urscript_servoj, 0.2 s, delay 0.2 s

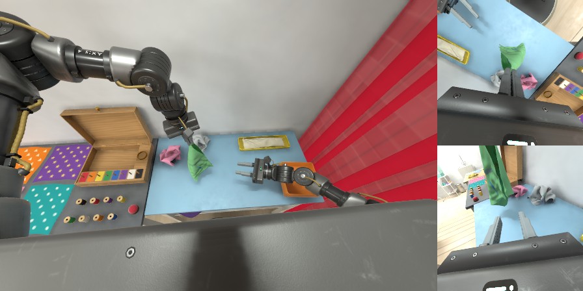R joints 6 42 -42 97 -27 16 23, 410 -133 167, 34 90 -26, 94 -35 0, 37. L joints 101 17 -106 111 -66 8 19, 455 79 364, -5 -13 -99, -25 96 -12, 2. Torso joints 916. Base. Head -5 57. Camera 120 -6 838, 54 -5 -84, -9 -100 0
servoj([0.1057, 0.7252, -0.7360, 1.6897, -0.4724, 0.2810, 0.3932]) # right
rq_move(170) # right
servoj([1.7711, 0.2986, -1.8534, 1.9449, -1.1571, 0.1370, 0.3287]) # left
rq_move(251) # left
set_torso([0.916])
set_base([0.000, 0.000, 0.0000])
set_head([-0.0855, 0.9953])

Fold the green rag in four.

servoj([0.1054, 0.7260, -0.7355, 1.6900, -0.4724, 0.2819, 0.3936]) # right
servoj([1.7917, 0.2819, -1.8796, 1.9374, -1.1476, 0.1580, 0.0594]) # left
rq_move(254) # left
set_base([0.000, 0.000, -0.0002])
set_head([-0.0830, 0.9956])
